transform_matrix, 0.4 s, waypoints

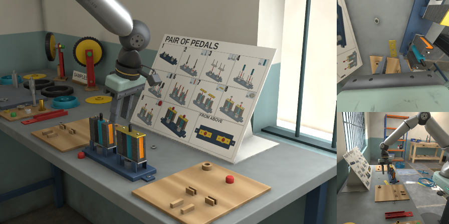R 556 -130 848, -7 27 -96, -97 -24 0, 34. Camera -54 -1015 1196, 63 71 -30, 75 -67 -1
matrix: 0.234 -0.970 -0.065 0.556 -0.931 -0.243 0.272 -0.130 -0.280 -0.003 -0.960 0.848; gripper: 0.034

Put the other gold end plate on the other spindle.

matrix: 0.234 -0.970 -0.064 0.556 -0.931 -0.243 0.271 -0.130 -0.279 -0.004 -0.960 0.775
